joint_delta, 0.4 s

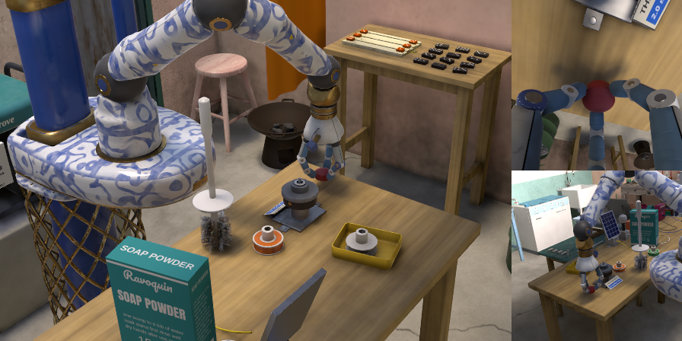R joints 3 51 50 110 -54 46 -85, 415 257 873, 0 2 -100, -96 29 1, 32, tips 0 -21 146, 22 12 146, -22 12 146. Torso joints 574. Base. Camera 1116 -973 1715, -51 70 -51, 82 57 -5

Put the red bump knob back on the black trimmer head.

R584484579437542602261485t500514493i481489490m519489491 B500500500
